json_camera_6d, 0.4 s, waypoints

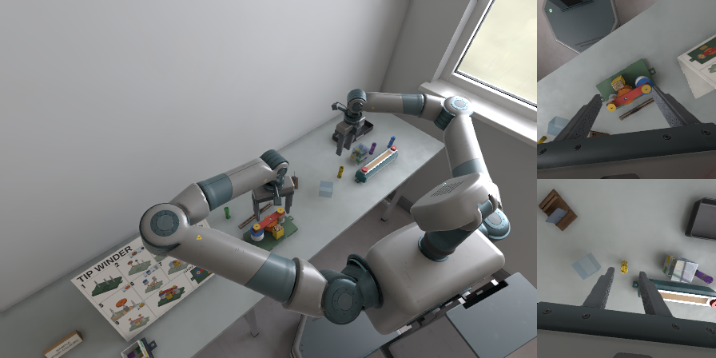R 338 -132 1276, 1 64 77, 78 -49 39, 48. L 14 122 1010, 0 63 78, -96 23 -18, 100. Base. Camera 1077, -1 -63 -77
{"right": {"position": [0.338, -0.132, 1.276], "rotation": [-0.627, -0.599, 0.498, 0.779, -0.488, 0.395], "gripper": 0.048}, "left": {"position": [0.014, 0.122, 1.010], "rotation": [0.294, 0.742, -0.602, -0.956, 0.230, -0.182], "gripper": 0.100}, "base": [0.000, 0.000, 0.000]}

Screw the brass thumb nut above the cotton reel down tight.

{"right": {"position": [0.337, -0.132, 1.275], "rotation": [-0.627, -0.599, 0.497, 0.779, -0.487, 0.395], "gripper": 0.048}, "left": {"position": [0.042, 0.109, 0.984], "rotation": [0.293, 0.736, -0.610, -0.956, 0.231, -0.181], "gripper": 0.128}, "base": [0.000, 0.000, 0.000]}
